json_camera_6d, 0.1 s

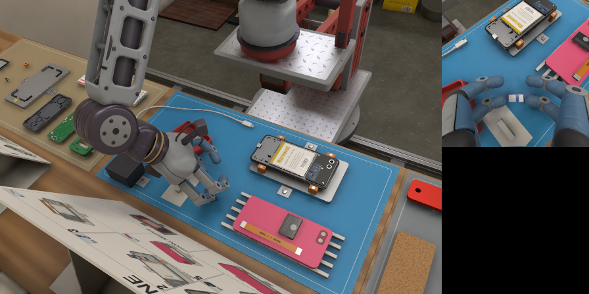R -9 57 717, 65 36 67, 28 71 -64, 31, tips 18 -24 131, 18 23 130, -18 24 130, -18 -23 130. Camera 1404, -12 -64 -76
{"arm": {"position": [-0.009, 0.057, 0.717], "rotation": [0.712, -0.601, -0.363, 0.276, 0.715, -0.643], "gripper": 0.031, "thumb": [0.018, -0.024, 0.131], "index": [0.018, 0.023, 0.130], "middle": [-0.018, 0.024, 0.130], "ring": [-0.018, -0.023, 0.130]}}

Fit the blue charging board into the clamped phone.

{"arm": {"position": [-0.008, 0.061, 0.722], "rotation": [0.712, -0.601, -0.363, 0.275, 0.715, -0.643], "gripper": 0.031, "thumb": [0.018, -0.024, 0.131], "index": [0.018, 0.023, 0.130], "middle": [-0.018, 0.024, 0.130], "ring": [-0.018, -0.023, 0.131]}}
